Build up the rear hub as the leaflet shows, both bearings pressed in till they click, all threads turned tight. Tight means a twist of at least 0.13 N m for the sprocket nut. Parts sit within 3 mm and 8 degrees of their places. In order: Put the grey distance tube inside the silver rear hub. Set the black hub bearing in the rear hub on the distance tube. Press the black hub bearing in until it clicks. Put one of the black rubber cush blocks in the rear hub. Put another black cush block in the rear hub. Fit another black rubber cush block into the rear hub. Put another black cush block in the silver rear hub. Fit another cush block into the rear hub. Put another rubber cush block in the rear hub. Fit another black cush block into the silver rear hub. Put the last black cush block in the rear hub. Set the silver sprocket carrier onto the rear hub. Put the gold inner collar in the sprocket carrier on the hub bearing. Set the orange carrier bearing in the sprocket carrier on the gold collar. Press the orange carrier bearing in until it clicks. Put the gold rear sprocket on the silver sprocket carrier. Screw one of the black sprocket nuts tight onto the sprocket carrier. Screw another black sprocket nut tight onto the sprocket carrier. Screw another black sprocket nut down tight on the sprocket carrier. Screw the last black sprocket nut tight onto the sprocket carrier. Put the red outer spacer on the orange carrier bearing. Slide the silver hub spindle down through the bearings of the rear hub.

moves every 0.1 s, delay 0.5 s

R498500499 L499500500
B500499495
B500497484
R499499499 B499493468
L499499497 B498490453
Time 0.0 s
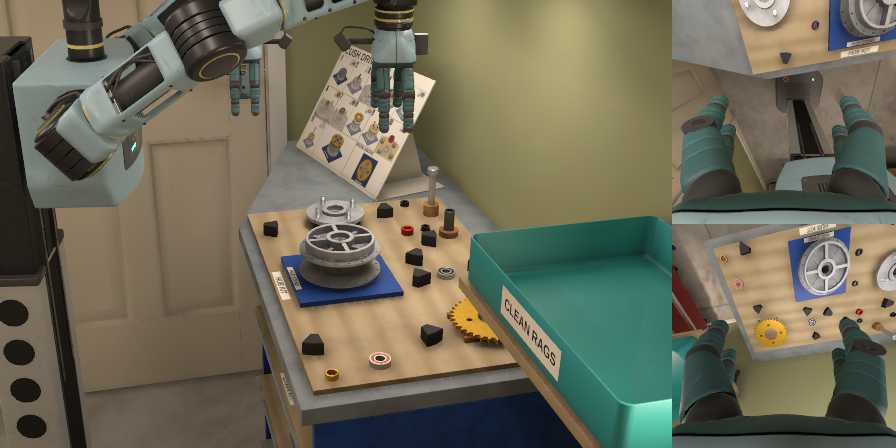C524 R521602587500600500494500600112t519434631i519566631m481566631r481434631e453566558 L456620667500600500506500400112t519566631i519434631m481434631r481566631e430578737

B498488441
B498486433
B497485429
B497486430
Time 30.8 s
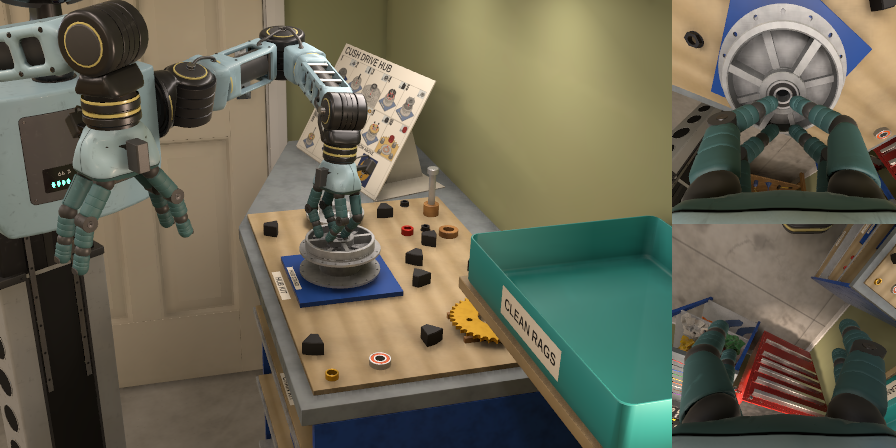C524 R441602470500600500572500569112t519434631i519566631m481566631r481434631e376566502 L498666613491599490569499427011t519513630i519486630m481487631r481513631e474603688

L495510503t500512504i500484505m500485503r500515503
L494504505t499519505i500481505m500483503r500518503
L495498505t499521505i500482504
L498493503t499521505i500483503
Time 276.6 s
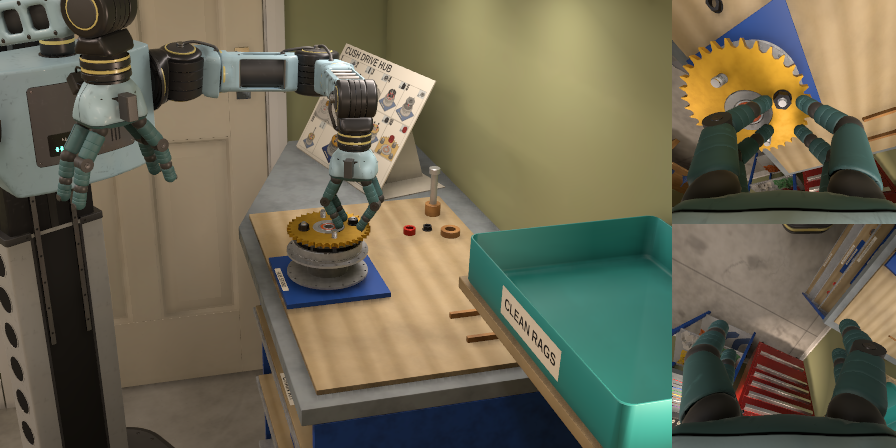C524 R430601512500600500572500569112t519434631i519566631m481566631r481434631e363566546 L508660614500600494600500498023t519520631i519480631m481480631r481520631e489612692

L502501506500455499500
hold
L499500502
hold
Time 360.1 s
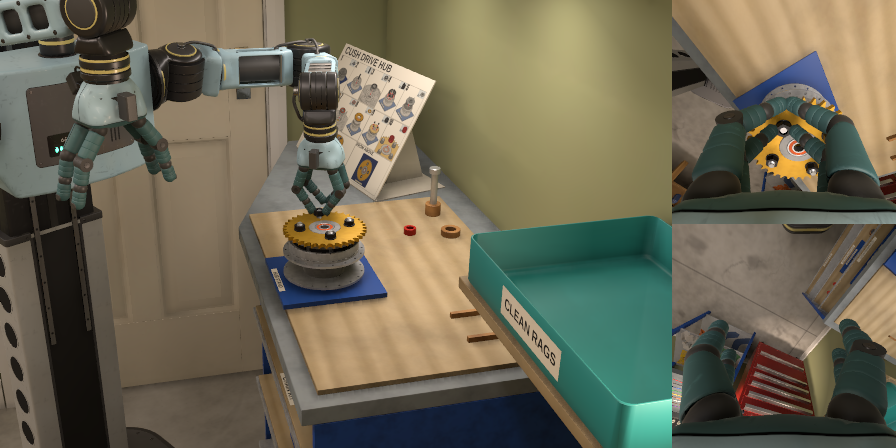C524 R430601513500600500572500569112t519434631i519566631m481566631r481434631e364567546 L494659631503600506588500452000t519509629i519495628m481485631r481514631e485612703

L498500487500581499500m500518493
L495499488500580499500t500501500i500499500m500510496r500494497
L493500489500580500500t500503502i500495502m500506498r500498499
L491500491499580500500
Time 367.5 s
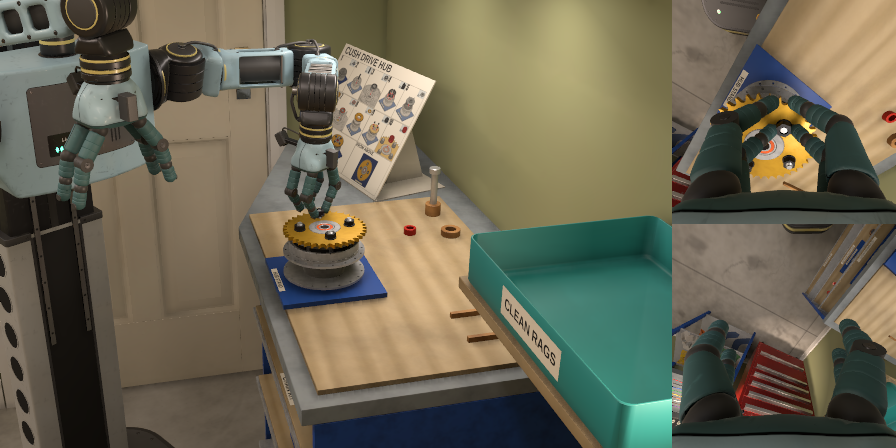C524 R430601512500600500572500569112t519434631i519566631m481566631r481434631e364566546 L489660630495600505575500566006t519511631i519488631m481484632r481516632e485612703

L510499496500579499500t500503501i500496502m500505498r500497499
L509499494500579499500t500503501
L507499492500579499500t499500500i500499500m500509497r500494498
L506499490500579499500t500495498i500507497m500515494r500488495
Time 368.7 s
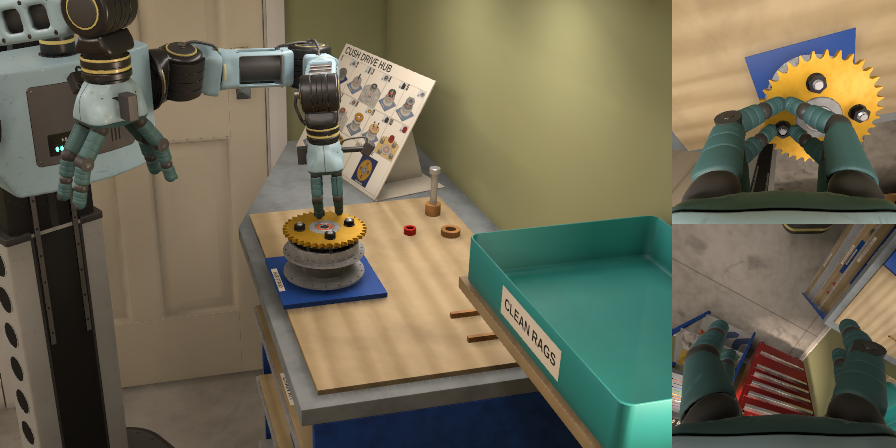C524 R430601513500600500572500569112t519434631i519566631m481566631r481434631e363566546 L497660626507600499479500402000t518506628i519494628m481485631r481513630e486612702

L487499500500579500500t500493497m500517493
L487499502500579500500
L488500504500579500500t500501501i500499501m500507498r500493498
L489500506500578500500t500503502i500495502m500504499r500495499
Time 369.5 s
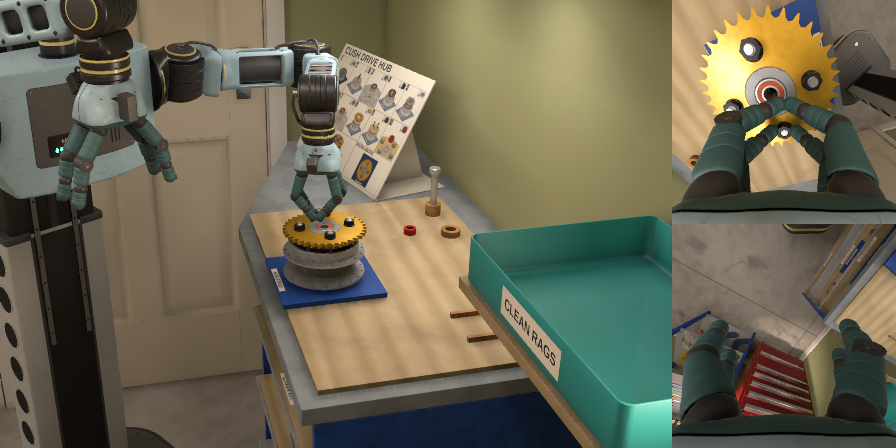C524 R430601512500600500572500569112t519434631i519566631m481566631r481434631e364567546 L490660622497600493410500543000t518507628i519494628m481486631r481515631e486612702

hold
Lt500498499i500504498m500511495r500487495
Lt500504501i500496502m500503499r500495498
hold
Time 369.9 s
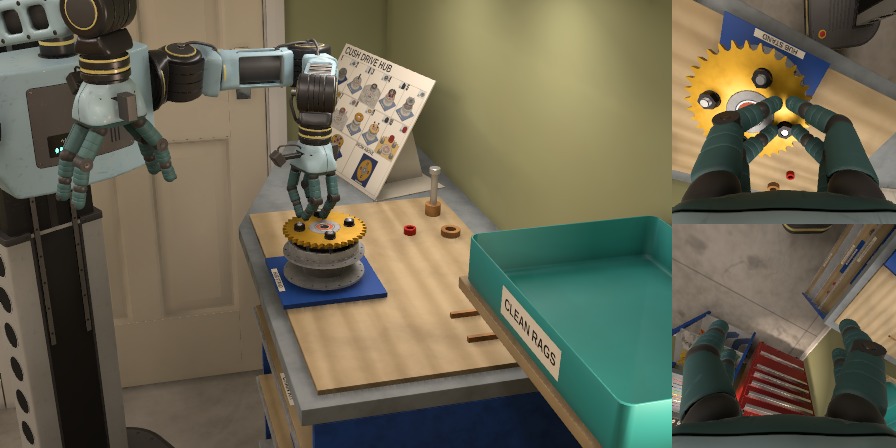C524 R430601512500600500572500569112t519434631i519566631m481566631r481434631e364567546 L488660624494600496454500589001t519509630i519491629m481486631r481516631e486612703

L500499500500499500500i500496501
L500499499500493500500t500503501i500496501m500501499r500496499
L500499498500484500500t500507501i500492501m500497500r500501499
L502499496500467500500t500509501i500490501m500494500r500503499
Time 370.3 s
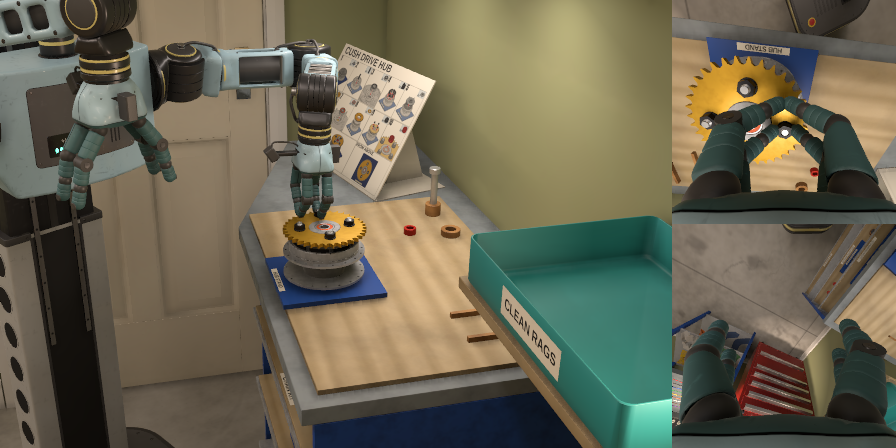C524 R430601513500600500572500569112t519434631i519566631m481566631r481434631e364567546 L488660625493600497468500595000t519507629i519494628m481487631r481515631e486612703

L504499494500451500500t500508501m500494501r500504500
L506499494500437500500i500495501m500496500r500503500e501497498
L507499494500428500500m500498500
L508499496500423500500
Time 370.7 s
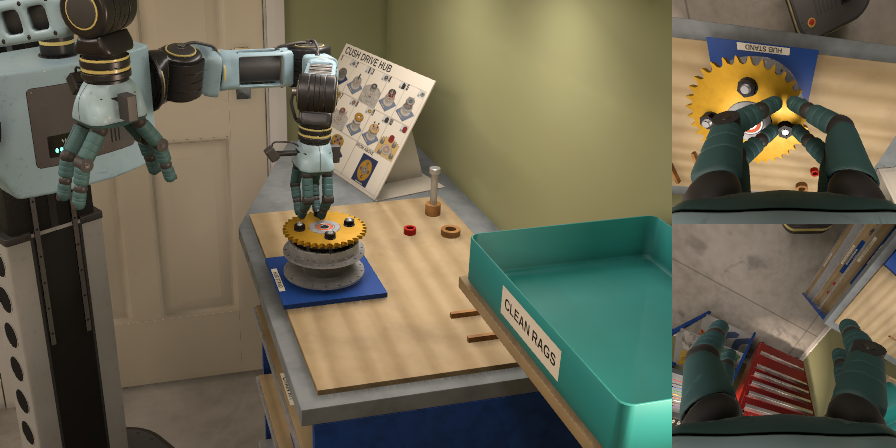C524 R430601513500600500572500569112t519434631i519566631m481566631r481434631e364567546 L488660625493600497465500594005t519511630i519490630m481486631r481516631e486612702

L509499498500421500500
L510500500500421500500
L510500502499420500500r500499500
L510499504499420499500
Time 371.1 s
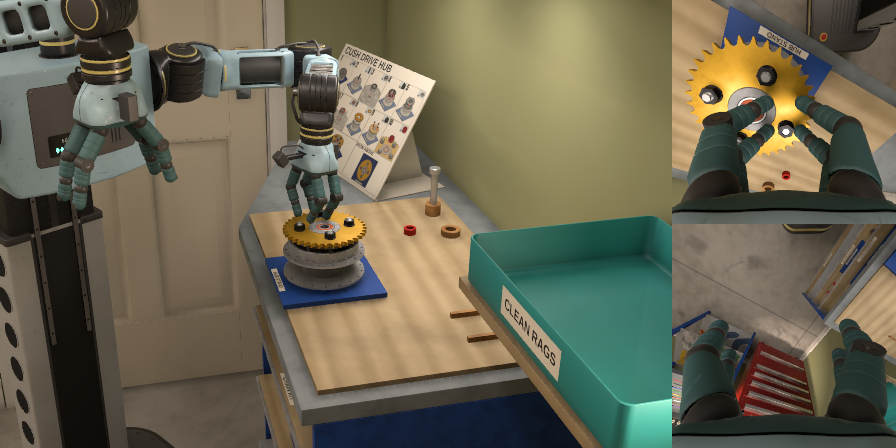C524 R430602512500600500572500569112t519434631i519566631m481566631r481434631e364567546 L490660623495600495423500564022t519520631i519481631m481481631r481520631e486612702

L509499507500420499500
L507499509500420500500
L505499510500420500500
L502499511500420500500e501496500
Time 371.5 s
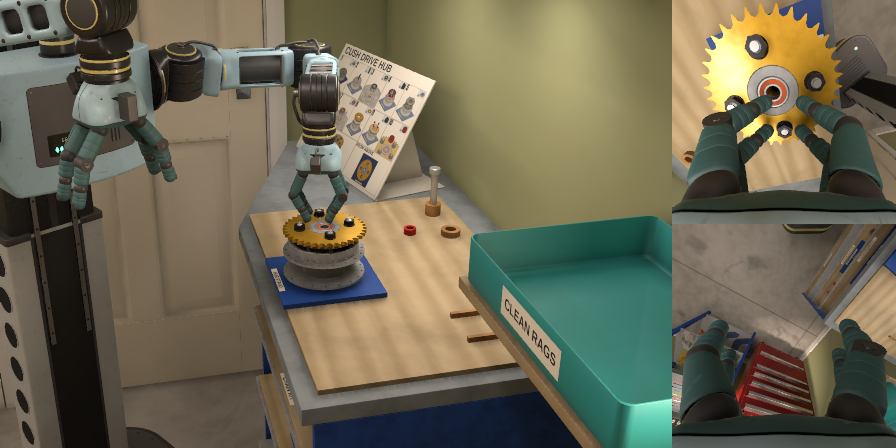C524 R430601512500600500572500569112t519434631i519566631m481566631r481434631e364566546 L493660622501600493401500486023t519520631i519480631m481480631r481521631e486612702

L500499512500420500500e500496499
L497499512500420500500
L495500512500420500500
L493499510500420500500
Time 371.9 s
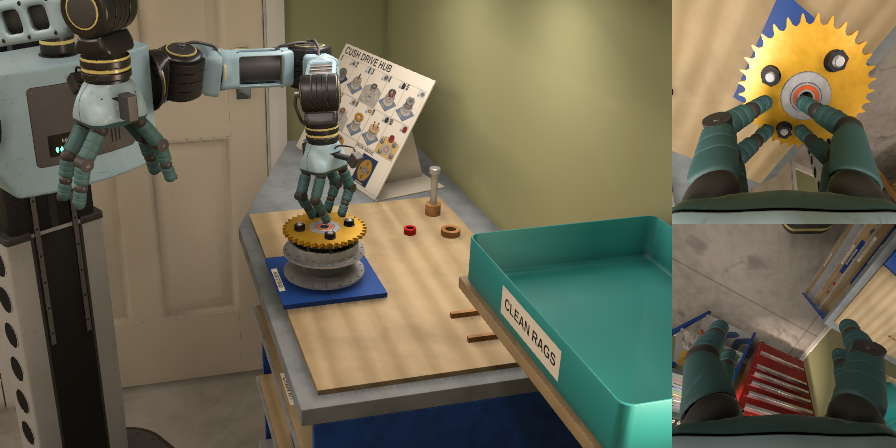C524 R430601512500600500572500569112t519434631i519566631m481566631r481434631e364566546 L496660624506600496446500416023t519520631i519480631m481480631r481520631e486612703

L491499509500420500500
L489499507501420500500
L488500505501420500500
L488500502500420500500
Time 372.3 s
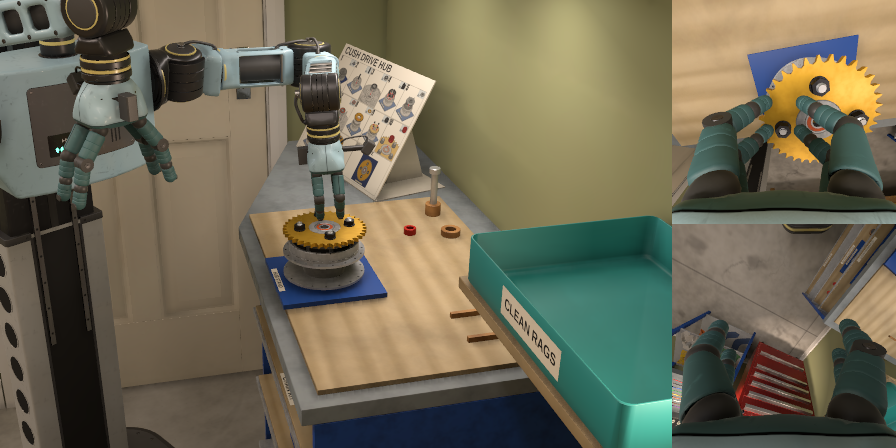C524 R430601512500600500572500569112t519434631i519566631m481566631r481434631e364566546 L497660628507600501528499404023t519520631i519480631m481480631r481520631e485611703

L487500500500420500500
L487499498500419501500
L488499496500421501500
L490499494500426501500e501499499
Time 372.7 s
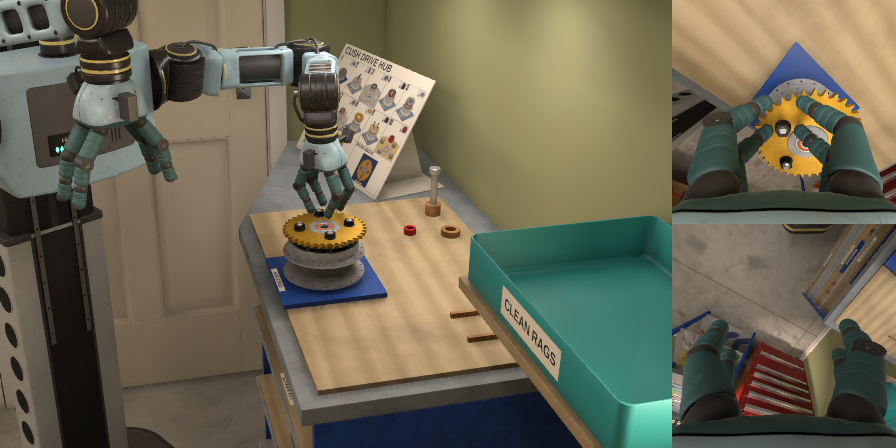C524 R430601513500600500572500569112t519434631i519566631m481566631r481434631e364566546 L494660631503600506591499459023t519520631i519480631m481480631r481520631e485612703

L492500494500436500500e501498498
L495500495500455500500
hold
hold
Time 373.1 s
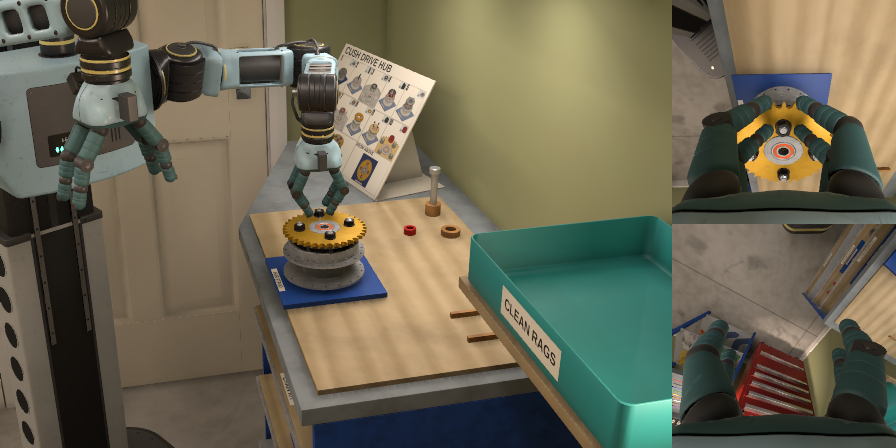C524 R430601512500600500572500569112t519434631i519566631m481566631r481434631e364566546 L490660631498600506591500542023t519520631i519480631m481480631r481520631e485612703

hold
hold
hold
L498499500500501500500t500494500i500505500m500505500r500495500
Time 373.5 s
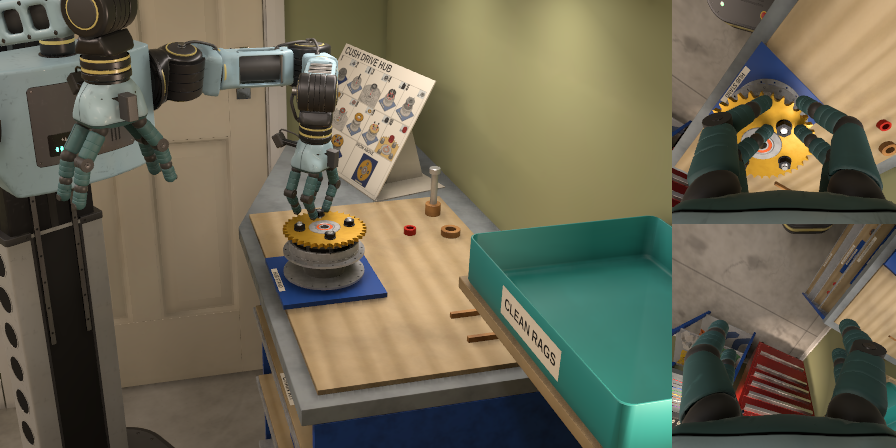C524 R430602512500600500572500569112t519434631i519566631m481566631r481434631e363566546 L488660629494600503547500588023t519520631i519480631m481480631r481520631e485612703

L499499501500504500500
L499499502500513500500i500505500
L501500503500524500500t500494500i500505500m500505500r500495500
L503500505500540500500i500505500m500505500r500499500
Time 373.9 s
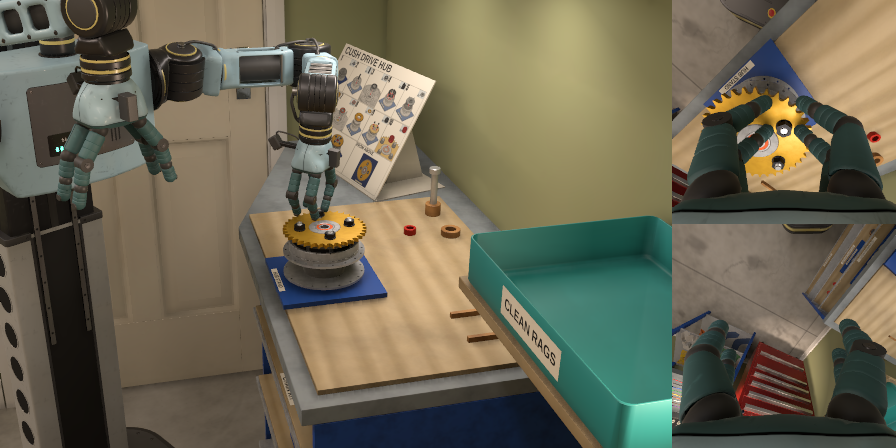C524 R430601512500600500572500569112t519434631i519566631m481566631r481434631e363566546 L488660629494600503542500591023t519520631i519480631m481480631r481520631e485612703

L505500506500554500500t500499499i500502499m500501499r500498499
L507500506500566500500t500498498i500505497m500506497r500493497
L508500505500573499500t500495497i500510495m500512495r500487495
L509499504500576499500t500491496i500514494m500517493r500483493
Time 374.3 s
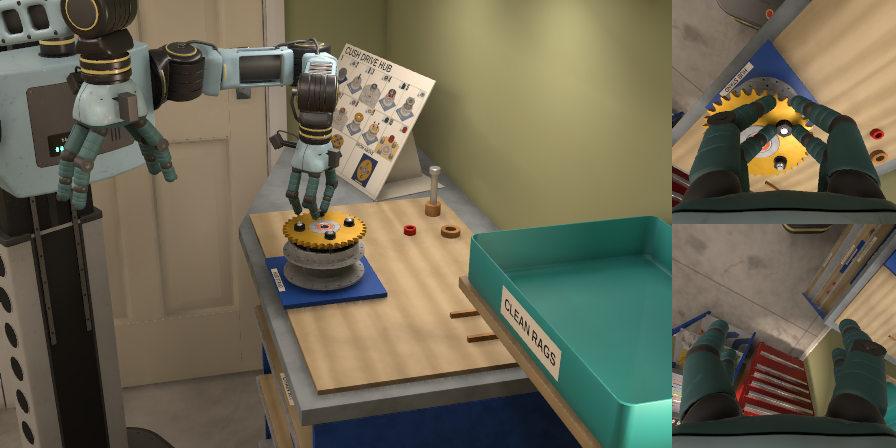C524 R430601513500600500572500569112t519434631i519566631m481566631r481434631e363566546 L489660629494600504552500585012t519514631i519485631m481485631r481516631e485612703

L510499502500578499500t500493497i500511495
L510499500501578499500t500498499i500504498m500513495r500488495
L510499498501578499500t500503502i500495502m500505499r500496499e501499499
L509499495500578499500e501497499
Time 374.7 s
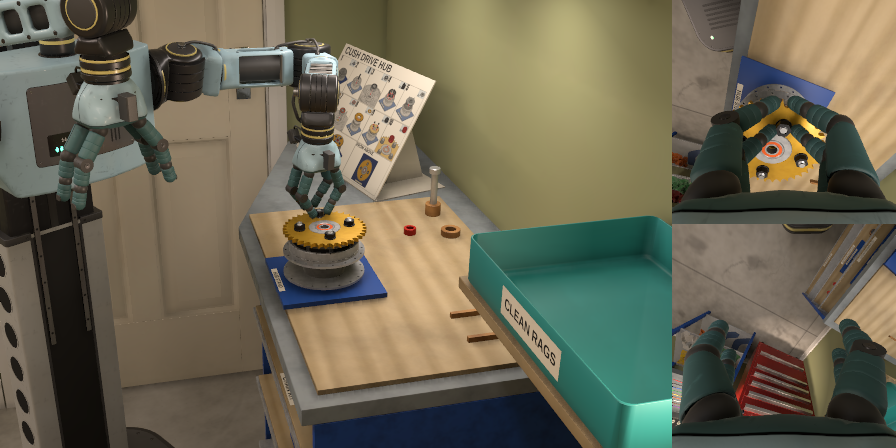C524 R430602512500600500572500569112t519434631i519566631m481566631r481434631e363566546 L491660631497600506592500538002t519510630i519491629m481485631r481515631e485612703

L508499493500578499500t500502501
L506499492500579499500t500497498i500504498m500511495r500490496
L505500490500579499500t500493496i500511495m500517492r500484493
L503499489500579499500m500517493
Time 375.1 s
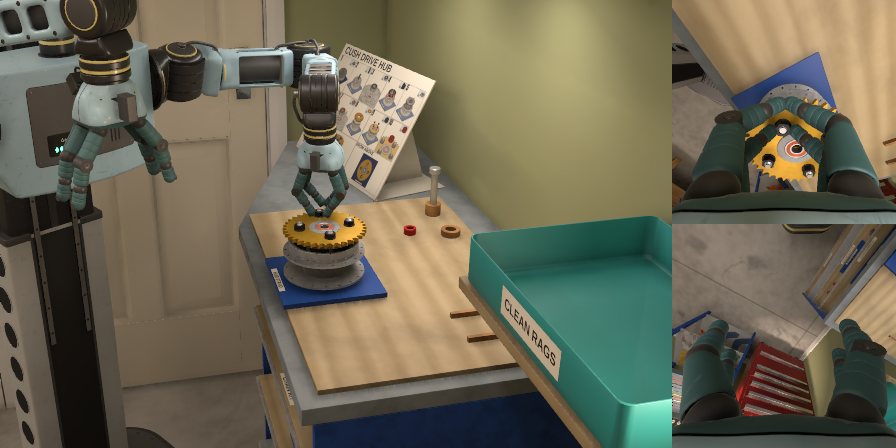C524 R430601512500600500572500569112t519434631i519566631m481566631r481434631e363566546 L495660630504600506585500448000t519509630i519493628m481484631r481515631e485612703

L501499489500578500500
L498499489500578500500t500502501i500498501m500507498r500494498
L495499489499578500500t500504502i500495502m500504499r500497499
L492499491499579500500r500496499
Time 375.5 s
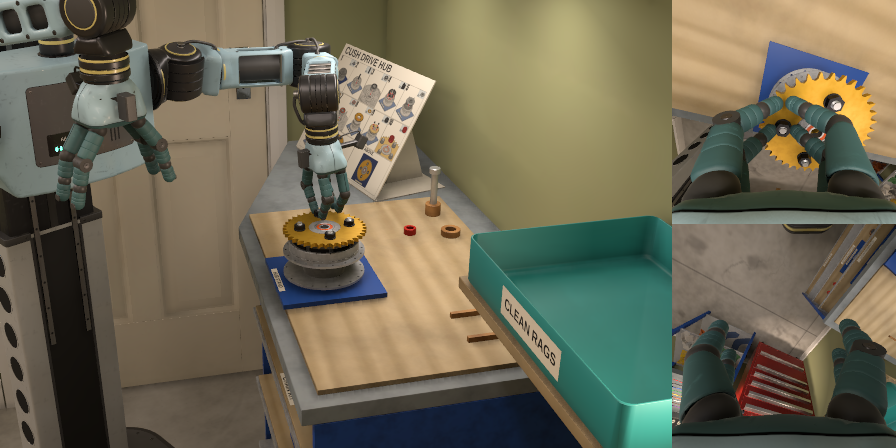C524 R430601512500600500572500569112t519434631i519566631m481566631r481434631e363566546 L496660628507600502528500404000t519507629i519494628m481485631r481515631e485612703

L491499492499579500500t500501500i500499500m500507497r500493498
L489500494499579500500t500495498i500507497m500514495r500487495e501498499
L488500497500578500500t500492497i500511495m500517493r500483493
L488499499500578500500m500516493
